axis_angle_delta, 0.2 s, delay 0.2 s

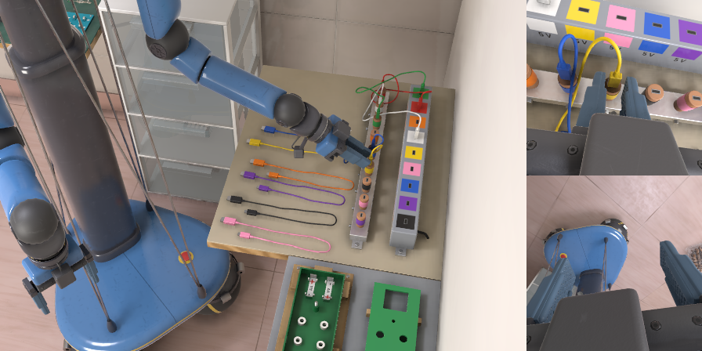R 441 -261 221, 0 0 -100, 0 -100 0, 94. L 474 480 78, 63 52 -57, 64 -77 0, 20. Base. Camera 1222 -356 1387, -51 37 -78, 62 79 -3

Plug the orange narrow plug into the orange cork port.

right position: 0.0 0.0 0.0
left position: -2.3 -1.9 2.8; rotation: -0.62 0.79 0.00 10.0
base: 0.0 0.0 0.0
